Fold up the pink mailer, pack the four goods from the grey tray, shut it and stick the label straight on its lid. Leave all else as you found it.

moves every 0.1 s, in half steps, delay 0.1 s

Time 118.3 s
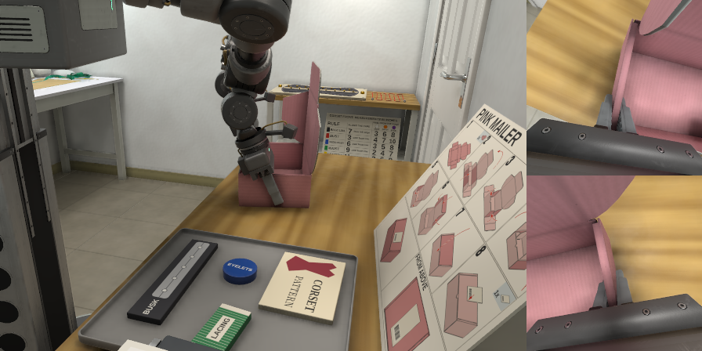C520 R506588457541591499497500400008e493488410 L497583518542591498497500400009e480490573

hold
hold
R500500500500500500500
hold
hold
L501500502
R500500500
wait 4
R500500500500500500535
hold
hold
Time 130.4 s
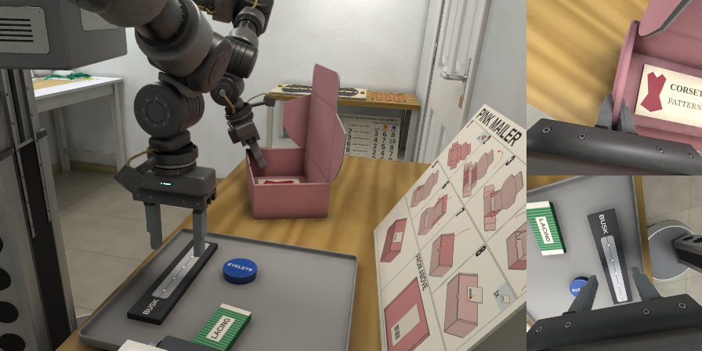C520 R465578387500600500403500526059e460479333 L497583504542591504510500401009e487489550

hold
hold
R503534501
R503562501
R500566500
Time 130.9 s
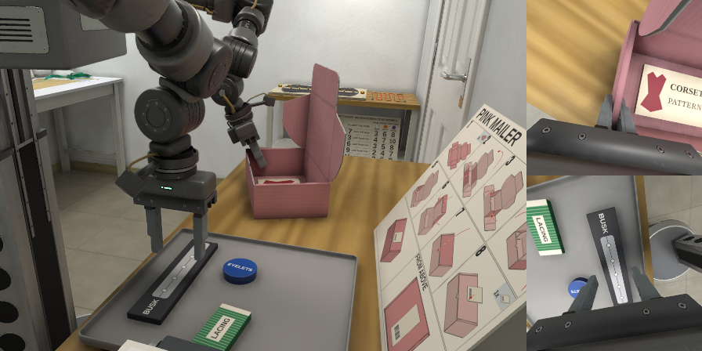C520 R465580387500600500403500526059e460480334 L497583504542591504511500401009e487489549

R500544500
R500524500
hold
R500500500
hold
R500500500500500500497
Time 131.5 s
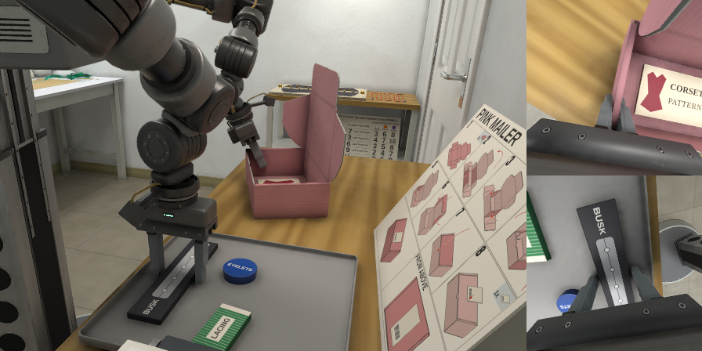C520 R465590387500600500403500526059e460487335 L497583504542591504511500401009e487489549

hold
hold
R500500500499500498497
hold
R500500500500500500497
hold
